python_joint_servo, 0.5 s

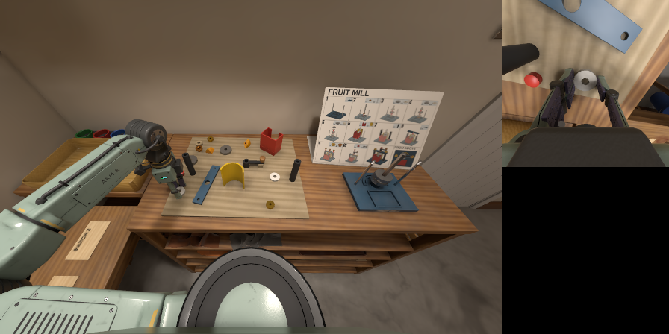R joints -95 95 86 116 -96 -91 56, 576 265 829, 0 0 -100, -97 -22 0, 38. Torso joints 611. Base. Head 0 49. Camera 234 0 1338, 66 0 -75, 0 -100 0
arm.servo_j([-1.663, 1.661, 1.508, 2.023, -1.682, -1.591, 0.982])
arm.gripper.move(0.038)
torso.move(0.611)
base.move(0.000, 0.000, 0.000)
head.move(0.002, 0.848)

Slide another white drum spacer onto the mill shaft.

arm.servo_j([-1.628, 1.762, 1.370, 2.044, -1.836, -1.662, 0.899])
arm.gripper.move(0.030)
torso.move(0.612)
